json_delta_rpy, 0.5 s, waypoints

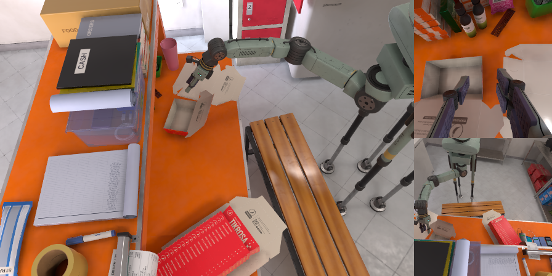R 969 -203 145, 55 0 -84, -29 -94 -20, 45. Camera 862 752 1230, 3 -52 -85, -100 5 -6

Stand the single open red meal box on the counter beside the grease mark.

{"arm": {"position": {"x": 16.1, "y": -4.3, "z": -33.6}, "rotation": {"roll": -0.4, "pitch": -0.7, "yaw": 0.4}}}
